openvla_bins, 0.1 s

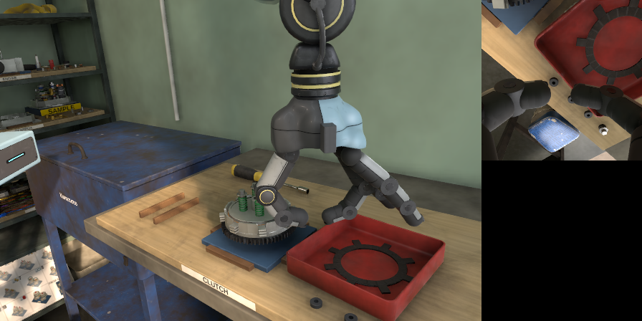R 104 85 514, 7 94 32, 100 -8 4, 19, tips 0 -23 158, 30 119 162, 0 19 160, -30 123 158. Camera 371, -7 -94 -32

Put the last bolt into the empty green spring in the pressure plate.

138 137 117 128 128 128 27 128 129 127 128 126 130 128 126 127 128 125 130
